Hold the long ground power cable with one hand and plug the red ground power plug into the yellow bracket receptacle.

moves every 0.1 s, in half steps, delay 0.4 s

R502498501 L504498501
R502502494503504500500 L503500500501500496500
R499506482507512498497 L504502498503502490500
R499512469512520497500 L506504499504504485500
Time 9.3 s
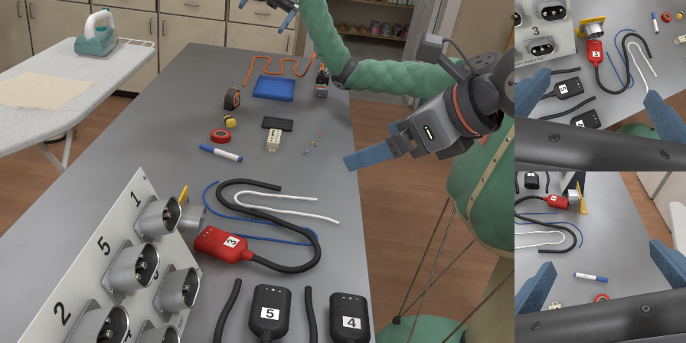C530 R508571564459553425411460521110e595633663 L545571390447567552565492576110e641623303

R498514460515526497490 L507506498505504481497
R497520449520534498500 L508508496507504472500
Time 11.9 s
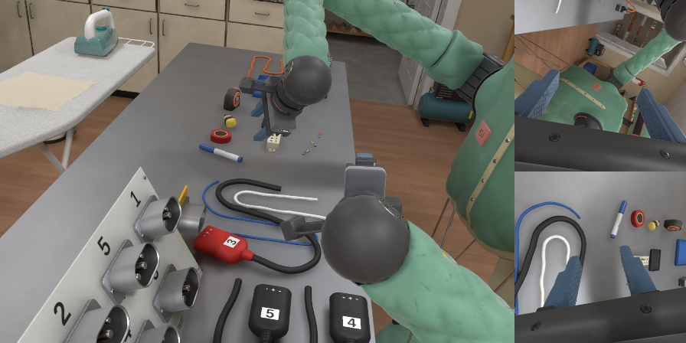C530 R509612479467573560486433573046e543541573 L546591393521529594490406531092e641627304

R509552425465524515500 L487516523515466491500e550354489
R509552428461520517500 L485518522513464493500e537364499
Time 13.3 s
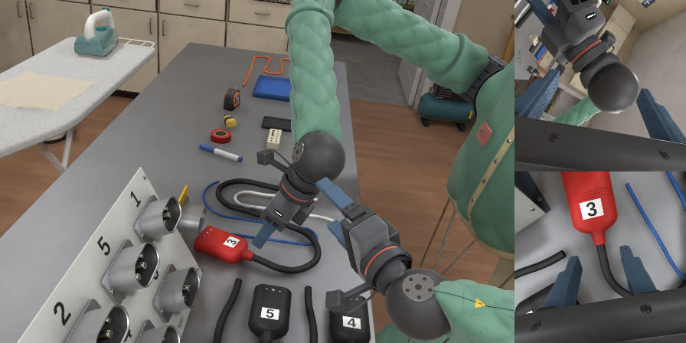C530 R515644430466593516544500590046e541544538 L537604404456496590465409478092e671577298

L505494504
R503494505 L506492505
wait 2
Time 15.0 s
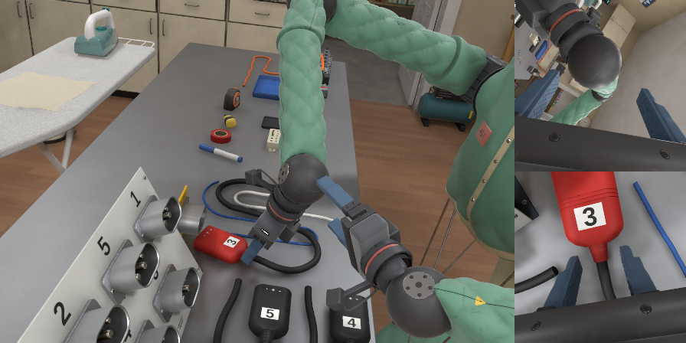C530 R511657432466593516543500590046e538552538 L537604404456496590465409478092e671577298

R500496503498500499460
R500496503498500499460
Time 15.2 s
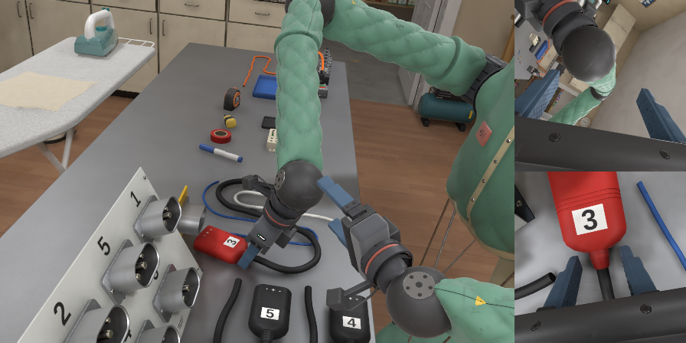C530 R510660432466593516543500590046e538554537 L537604404456496590465409478092e671577298

R502498501500500500460
R502498501502500501475
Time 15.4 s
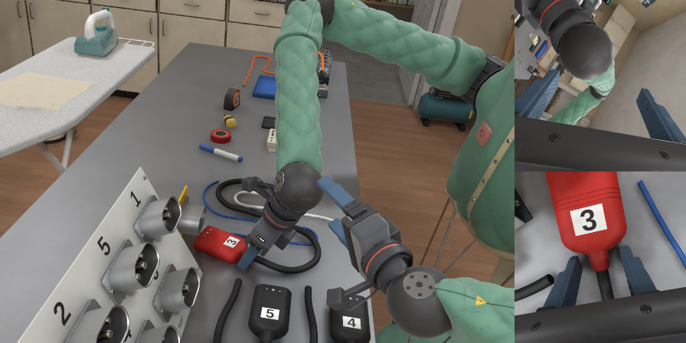C530 R510661432466593516543500590046e537554537 L537604404456496590465409478092e671577298

hold
hold
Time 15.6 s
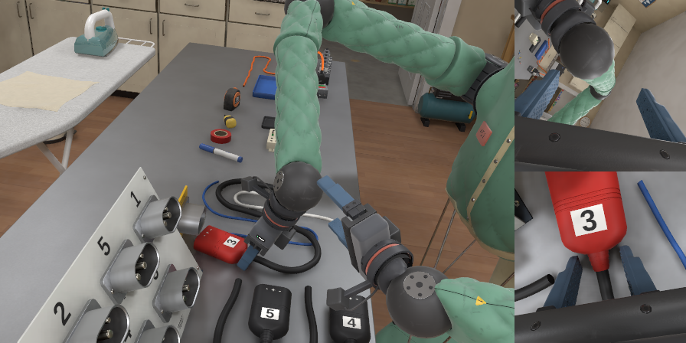C530 R509661432467593516543500590036e537554538 L537604404456496590465409478092e671577298

hold
hold
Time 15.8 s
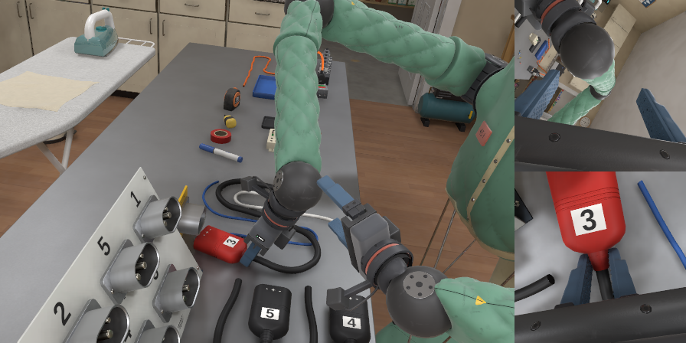C530 R509661432467593516543500590021e537554538 L537604404456496590465409478092e671577298

R513496500 L501498506
R524490499 L498498512
R538474497496498502500 L495502519
R544454497490498502500e508474506 L492504527
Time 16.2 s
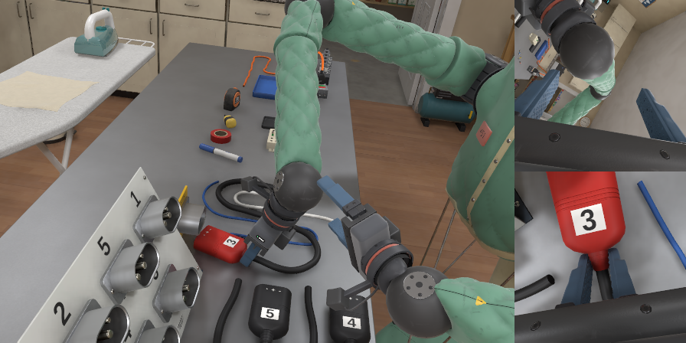C530 R509661432466593516543500590021e537554537 L537604404456496590465409478092e671577298

R536432500478496505500 L486508537
R521418506464494507500 L483508543
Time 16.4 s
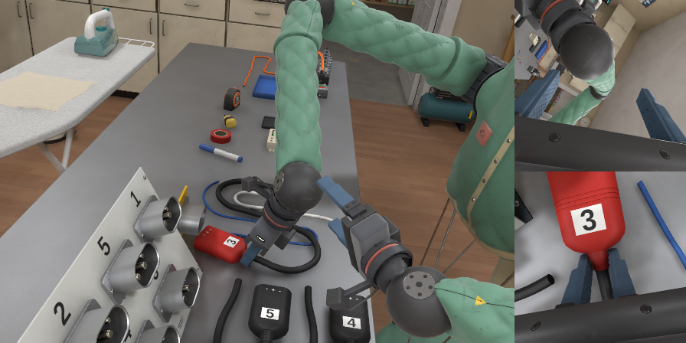C530 R509661432466593516543500590021e537554537 L537604404456496590465409478092e671577298

R510418513454492506500 L479512552500498500500
R507420516450494508500 L475514557
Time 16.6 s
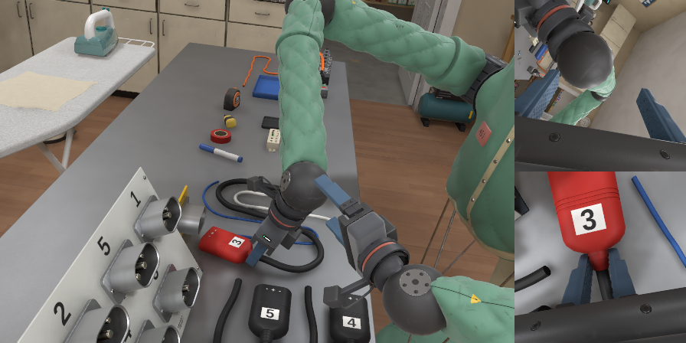C530 R513659432466593515543501590021e538553538 L536604406456496590465409478092e669580298

R507424521448496507500 L473514556
R507430523448496504500e503530621 L475510554
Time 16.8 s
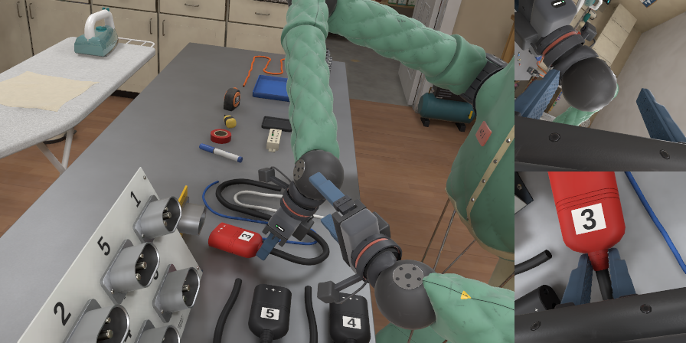C530 R518653431465593508541508591021e539548542 L535606410456496590465409478092e666587297

R506436528448496501500e505544622 L477510551
R506440531448496501500e506562620 L478510549
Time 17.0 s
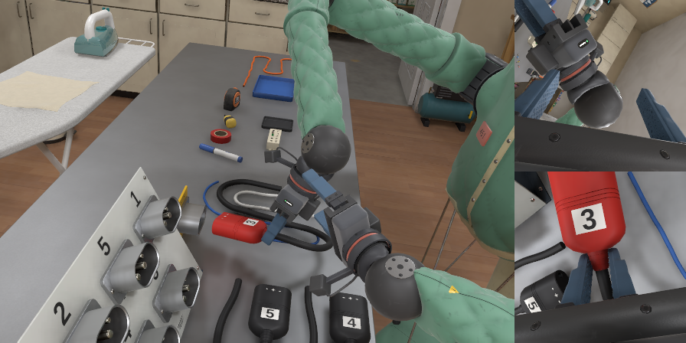C530 R519645432462592492538524589021e539546555 L532607415456496590465409478092e662600297

R504444537446498500500e510576618 L480510548
R504446539446500497500 L481510546
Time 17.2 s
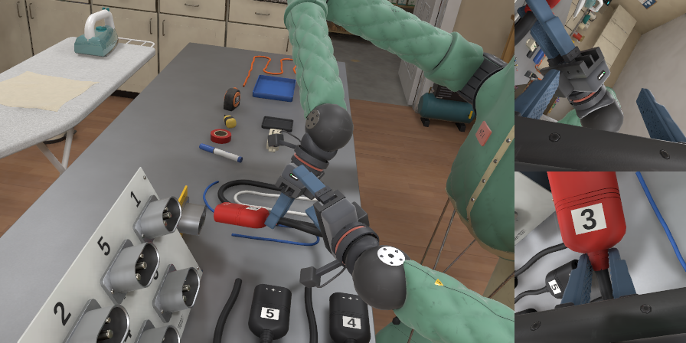C530 R519637434460588474536541584021e540547568 L529609421455496589465409478092e657613299

R504446539446500497500 L482510542
R506450538448500497500 L484508539
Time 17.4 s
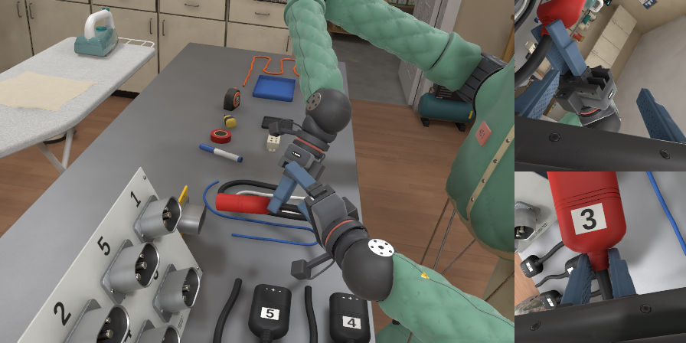C530 R520631436460581457534556575021e541550581 L526610426455496589465409478092e651619300

R504454537453498498500 L485506534
R504458534457498499500e522636569 L488504531
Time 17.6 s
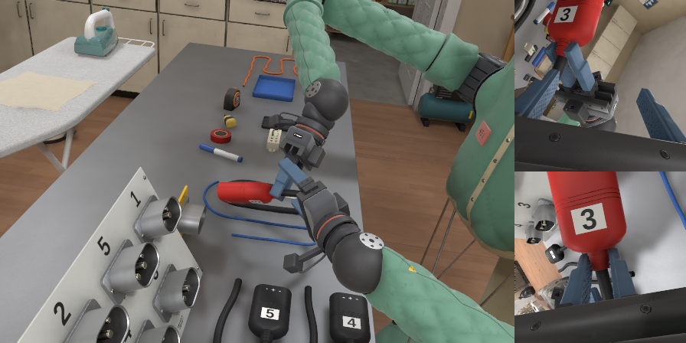C530 R520626440460572443533569564021e542557595 L524612431456496589465409478092e645623302

R504470524470500499500e515618542 L494502521
R502482517482502501500e509580520 L497502513
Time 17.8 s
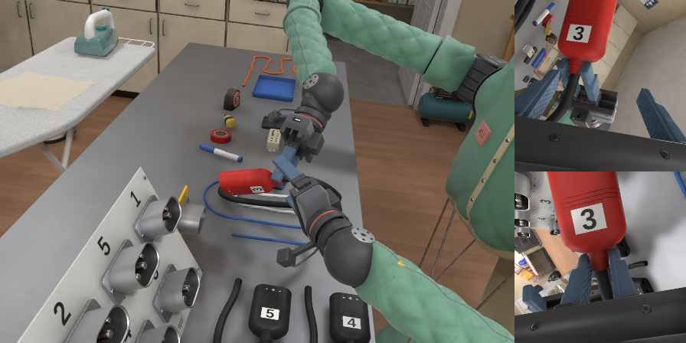C530 R520620444461560430534580550021e544567607 L522613435455496589465409478092e641625304

R504490508492500501500e505540507
R503492503e500516500
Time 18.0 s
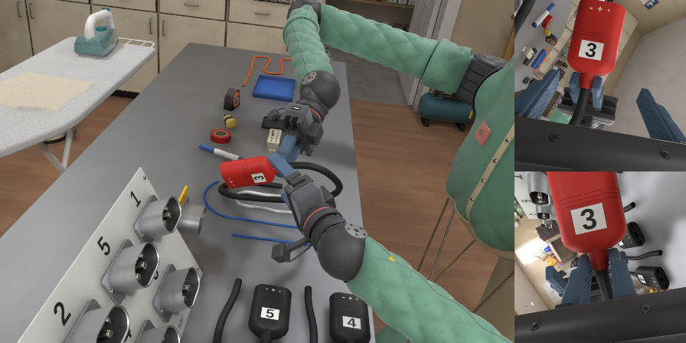C530 R521616448462547420535587535021e547580617 L520614439456496589465409478092e637627305

R502490501497500500500e500502497 L502494501
R503498503e498504496
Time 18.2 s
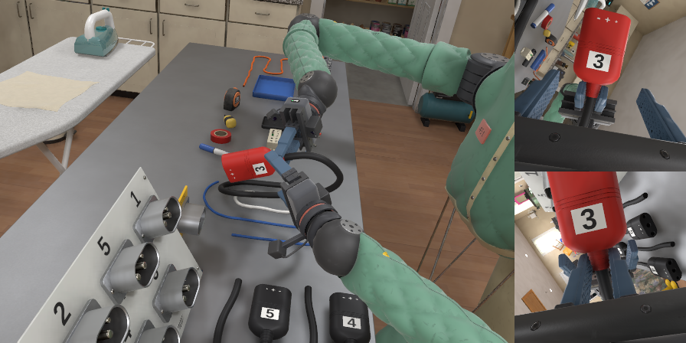C530 R521612451462538416535590525021e549592623 L519614442456496589465409478092e634627306

Re500504497 Le492506504
hold
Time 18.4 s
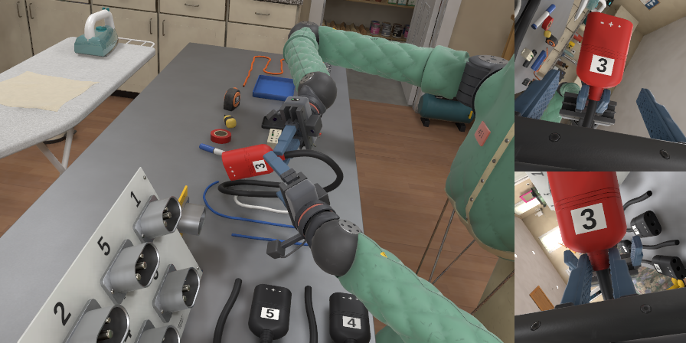C530 R521612451462535414535591522021e549597624 L518615442456496589465409478092e633628306

hold
hold
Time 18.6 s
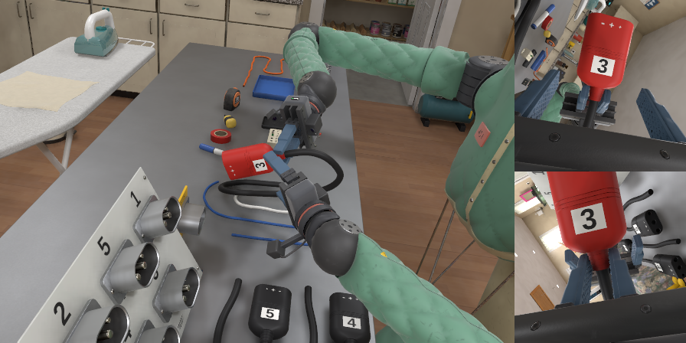C530 R521612451462535414535591522021e549597624 L518615442456496589465409478092e633628306

hold
hold
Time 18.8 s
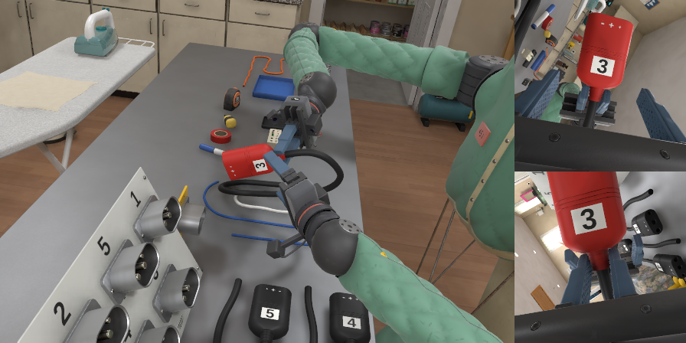C530 R521612451462535414535591522021e550597624 L518615442455496589465409478092e633628306

R504494501
L502498501
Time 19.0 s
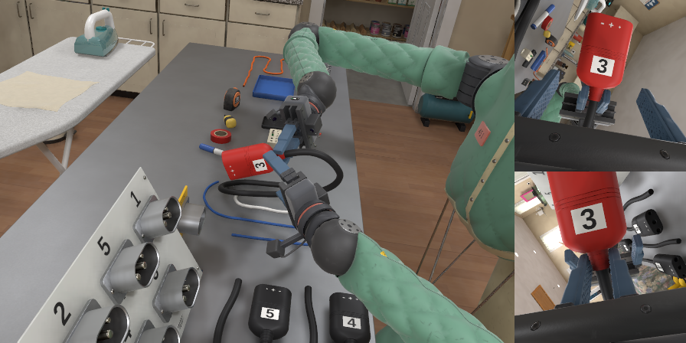C530 R521612451462535414535591522021e549597624 L518615442455496589465409478092e633628306

hold
R502496501
hold
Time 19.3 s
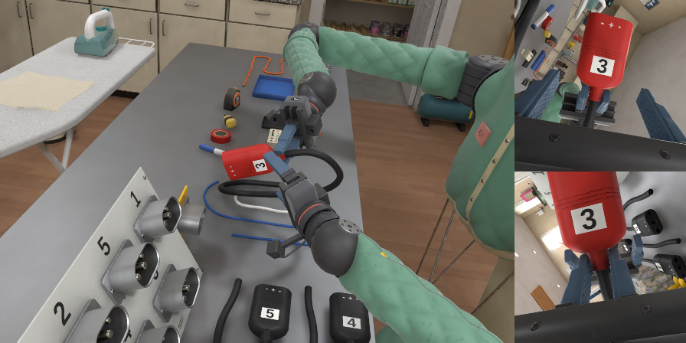C530 R521612451462535414535591522021e549597624 L518615442455496589465409478092e633628306

L499496507
L495494516500498500500
L488494531500494500500
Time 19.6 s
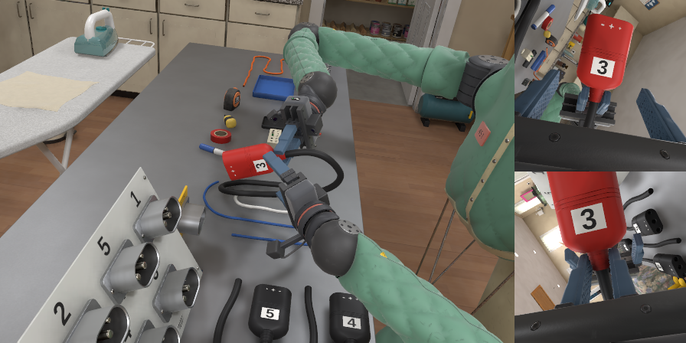C530 R521612451462535414535591522021e549597624 L518615442455496589465409478092e633628306

L482492547498492499500
L478492557497494497500
L479492552497496500500
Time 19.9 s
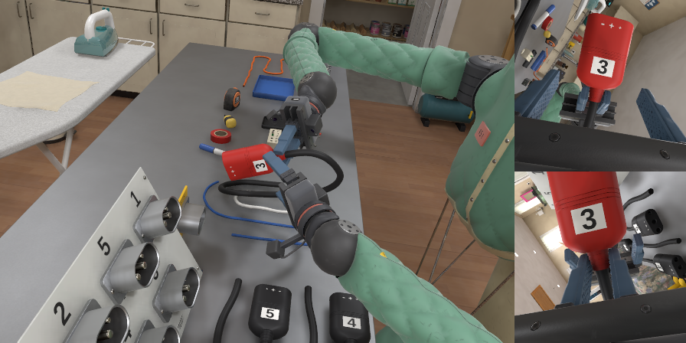C530 R521612451462535414535591522021e549597624 L518615442455496589465409478092e633628306

L480494541
L486496530
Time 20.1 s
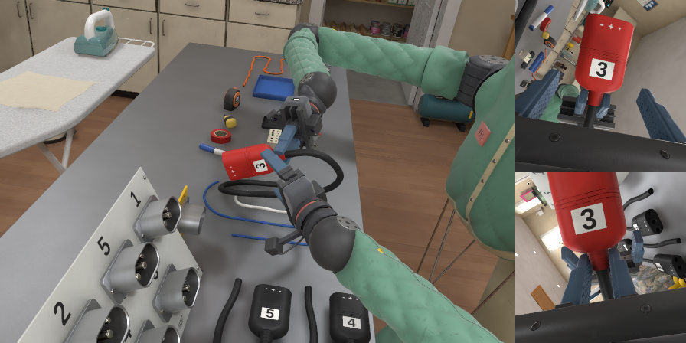C530 R521612451462535414535591522021e549597624 L517615444454496589465409478092e630627307

L492496519
hold
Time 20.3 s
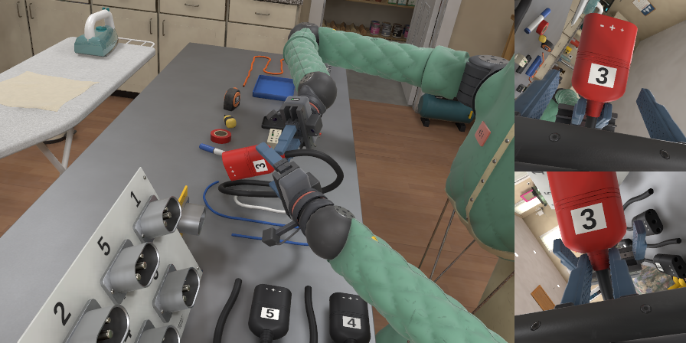C530 R521612451462535414535591522021e549597624 L514614451452497588465409477092e623624308

L502496504
hold
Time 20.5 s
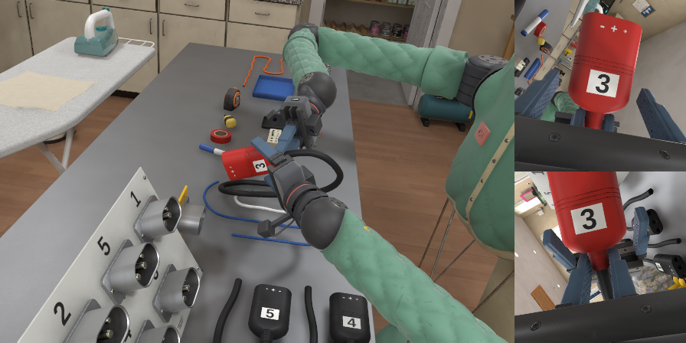C530 R521612451462535414535591522021e549597624 L512614455451497587465409477092e618622310

L503498503498500499460
L502496501498500499460
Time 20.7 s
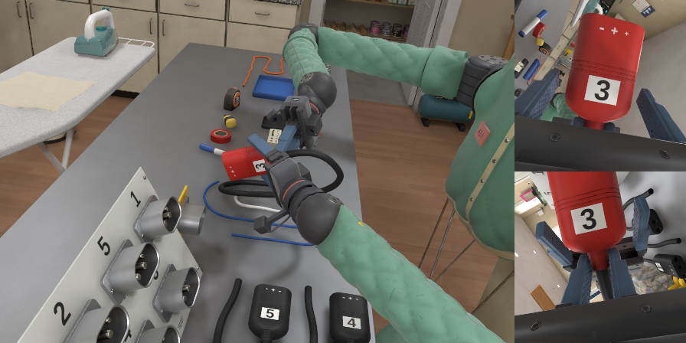C530 R521612451462535414535591522021e549597624 L510614457451497587465409477092e616621311

L502496501500500500460
L502496504500500500460
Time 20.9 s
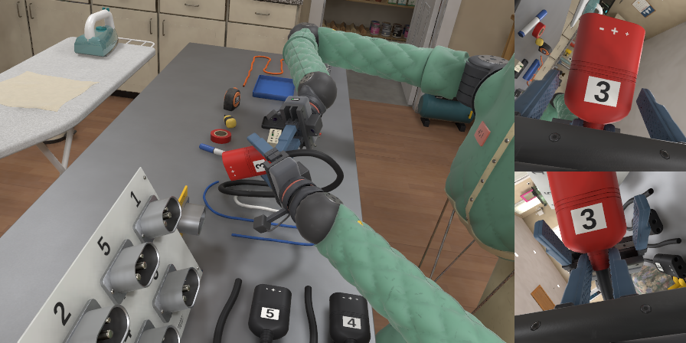C530 R521612451462535414535591522021e549597624 L510614457451497587465409477092e615621311

L502496504500500500490
L502496504500500500490
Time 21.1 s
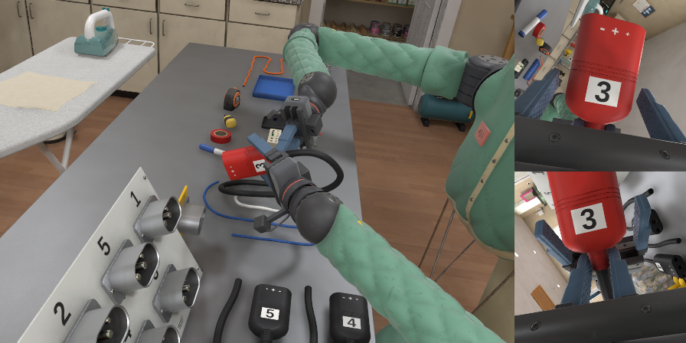C530 R521612451462535414535591522021e549597624 L510614457451497587465409478092e615620311

L503496503500498500490
hold
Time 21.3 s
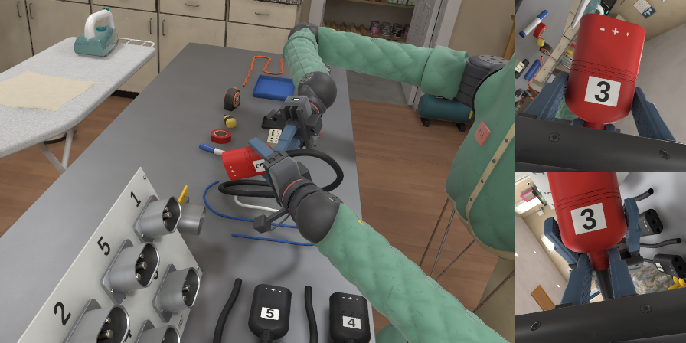C530 R521612451462535414535591522021e549597624 L510614457451497587465409478070e615620311

hold
hold
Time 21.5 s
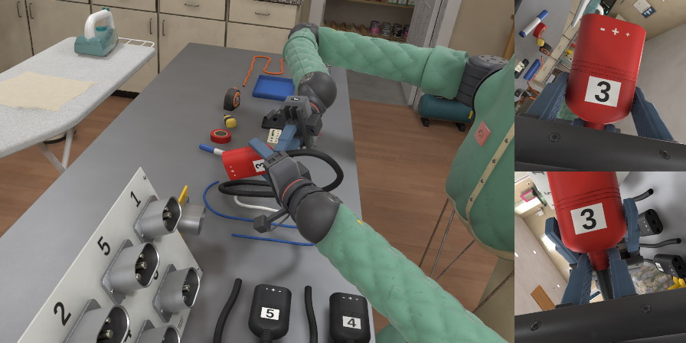C530 R521612451462535414535591522021e549597624 L510614457451497587465409478069e615620311

hold
hold
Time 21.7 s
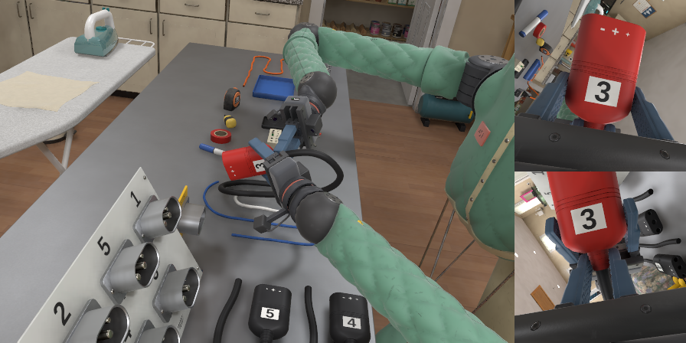C530 R521612451462535414535591522021e549597624 L510614457451497587465409477069e615620310

hold
L502496504
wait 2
L502496504
R503496500499500502524
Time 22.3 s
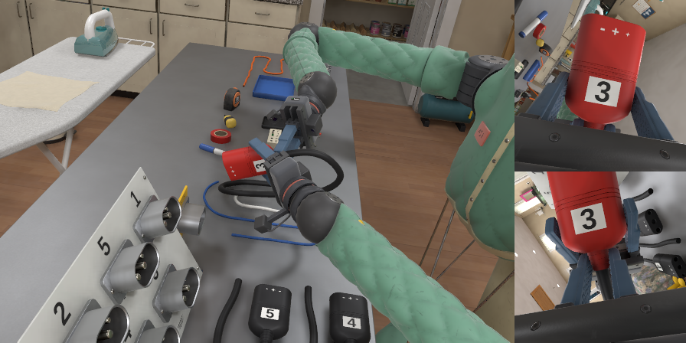C530 R521612451462535414535591522021e549597624 L510614457451497587465409477069e615619310

hold
L502496504
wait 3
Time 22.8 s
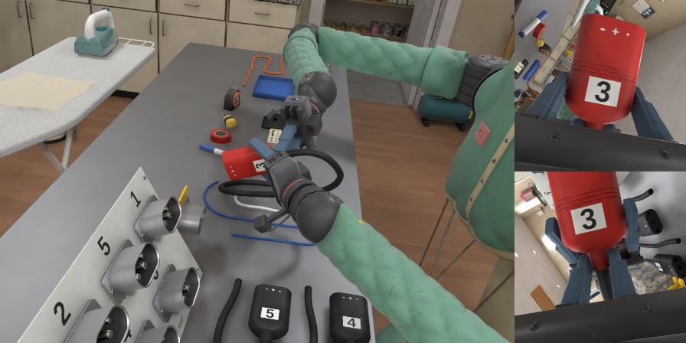C530 R521612451462535414535591522021e549597624 L510614457451497587465409477069e615619310

hold
hold
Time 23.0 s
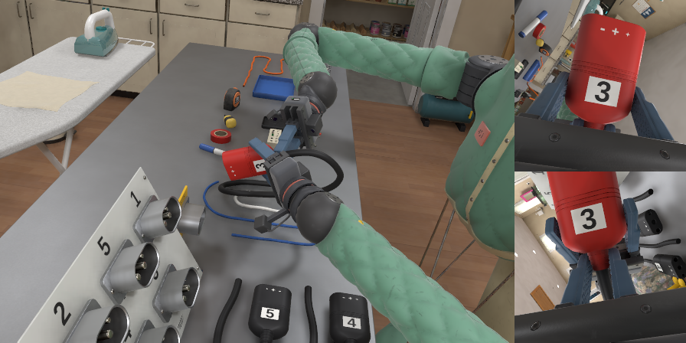C530 R521612451462535414535591522021e549597624 L510614457451497587465409477069e615620310

R504496508
R508494519e509510515
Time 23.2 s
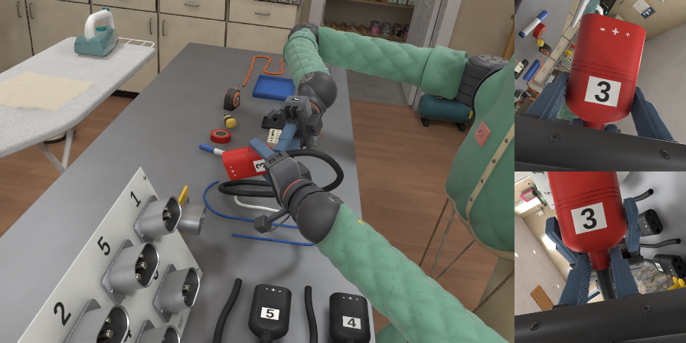C530 R521611451462535414535591522036e549597624 L510614457450497587465409477069e615620310

R517486539e521522532
R524478563
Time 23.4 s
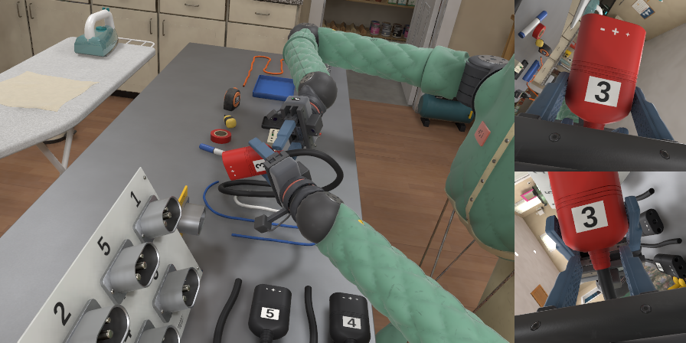C530 R521612451462535414535591522045e549597624 L510614458450497587465409477069e615619311

R529482582506496502500 L502496504497502500500
R523488596517492508500e561426580 L503496503492502501500e491502505
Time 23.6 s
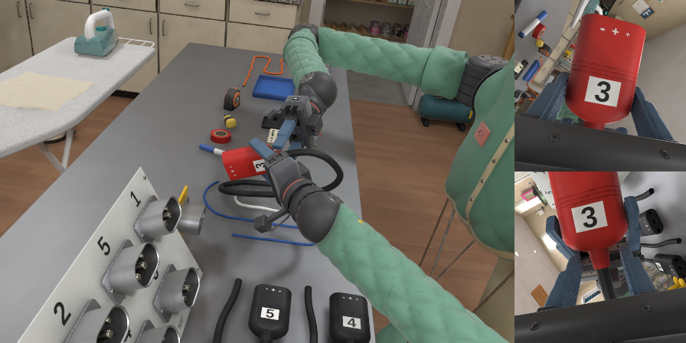C530 R521611452462534414535591521045e549597624 L510614457450497587465409477069e615619311

R515504581526488513500 L504498501485504503500e487464500
R505516555530486514500 L503502500478504505500
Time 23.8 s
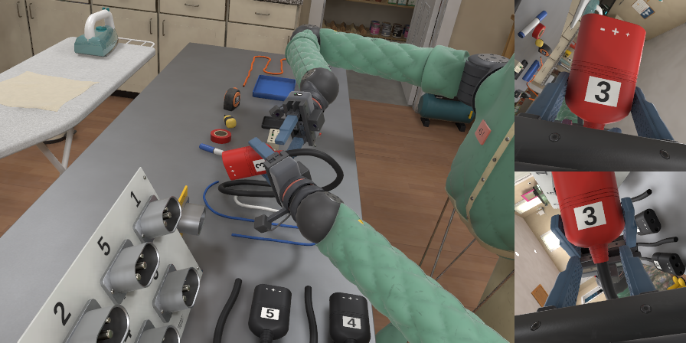C530 R523610456462535414535591521045e552599627 L510614457450497587465409477069e615619311

R495524535530486514500 L501500498475506506500e484434497
R489528530530486514500 L501506498471506505500e484444500
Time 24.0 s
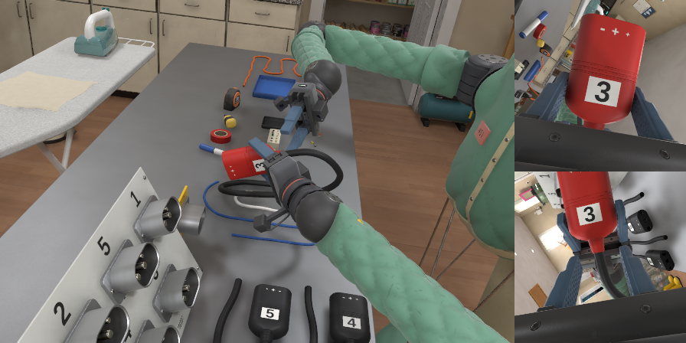C530 R526608466463537415533591525045e557597635 L510614458451498587465409479069e615619311

R487528528532486515500 L504506498467508507500
R489530527533486513500e496474492 L506504499463508508500e481444505
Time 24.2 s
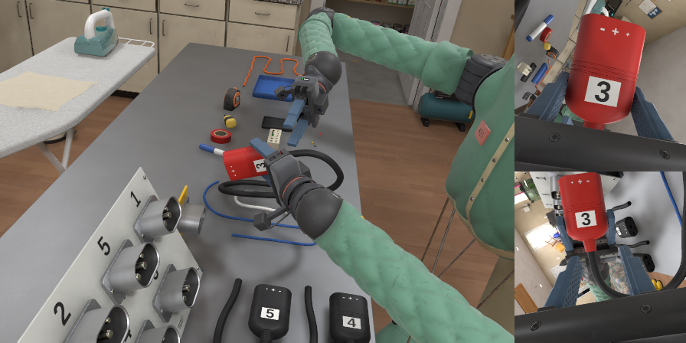C530 R527609473465543417527590535045e563588643 L511614458452503588467407485069e615616310

R489532527536484516500e494460485 L506504499457508509500e478452508
R485540532541482520500e493448479 L504506498450510511500
